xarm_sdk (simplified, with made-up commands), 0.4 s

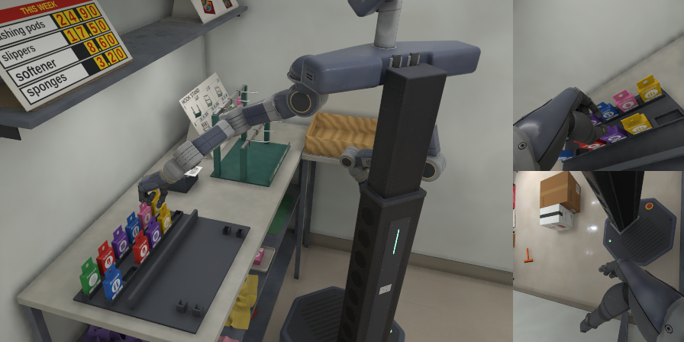R 147 -228 -21, -10 -90 -43, -49 42 -76, 96, tips 15 -12 123, 21 106 124, 4 106 125, -13 107 122, -28 104 102. L 179 683 164, 6 8 -100, -54 -83 -10, 7, tips 15 -31 124, 16 -62 126, 7 -44 74, -10 -40 66, -21 -39 60. Base. Camera -965 815 944, 79 -33 -51, -38 -92 1
right.set_servo_cartesian([146.8, -227.8, -21.3, -119.5, -29.1, -171.1])
right.set_gripper_position(850)
right.move_thumb(14.9, -12.0, 123.1)
right.move_index(21.1, 105.7, 124.2)
right.move_middle(4.0, 106.3, 125.3)
right.move_ring(-12.5, 106.7, 121.6)
right.move_little(-28.1, 104.4, 102.2)
left.set_servo_cartesian([179.4, 682.7, 164.0, -174.3, -0.7, -33.2])
left.set_gripper_position(60)
left.move_thumb(14.7, -31.2, 124.4)
left.move_index(15.6, -61.8, 125.7)
left.move_middle(6.6, -44.1, 74.1)
left.move_ring(-10.1, -40.4, 66.2)
left.move_little(-21.3, -38.6, 59.8)
base.move(0.0, 0.0, 0.0)

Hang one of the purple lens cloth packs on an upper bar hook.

right.set_servo_cartesian([146.8, -227.9, -21.5, -119.5, -29.1, -171.1])
left.set_servo_cartesian([148.2, 709.7, 149.2, -173.5, -0.1, -33.2])
left.move_thumb(14.8, -31.2, 124.4)
left.move_index(15.5, -62.1, 125.7)
left.move_middle(6.5, -44.0, 74.2)
left.move_ring(-10.2, -40.4, 66.3)
left.move_little(-20.6, -38.7, 59.0)
